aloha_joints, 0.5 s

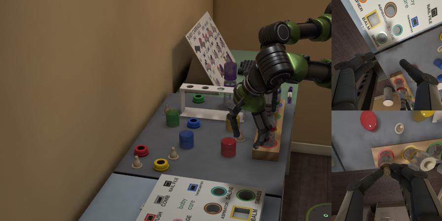R joints -53 22 75 26 -67 139, 393 267 159, -2 0 -100, 0 -100 0, 15, tips 0 -15 145, 12 17 147, -12 17 147. L joints 51 11 99 40 -99 110, 424 529 201, 0 0 -100, 87 -50 0, 57, tips 0 38 146, 12 -36 147, -12 -36 147. Torso joints 765. Base. Camera 280 1614 831, 29 -85 -45, -95 -30 -5
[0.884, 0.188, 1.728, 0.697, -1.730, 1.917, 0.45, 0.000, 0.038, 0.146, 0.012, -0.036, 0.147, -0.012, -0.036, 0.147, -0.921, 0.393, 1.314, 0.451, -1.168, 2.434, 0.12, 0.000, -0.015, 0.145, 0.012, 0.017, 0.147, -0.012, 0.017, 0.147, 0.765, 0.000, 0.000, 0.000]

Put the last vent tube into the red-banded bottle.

[0.815, 0.184, 1.721, 0.672, -1.665, 1.944, 0.28, 0.000, 0.026, 0.146, 0.012, -0.024, 0.147, -0.012, -0.024, 0.147, -0.921, 0.394, 1.307, 0.453, -1.160, 2.430, 0.00, 0.000, -0.014, 0.143, 0.012, 0.015, 0.145, -0.012, 0.015, 0.145, 0.765, 0.000, 0.000, 0.000]
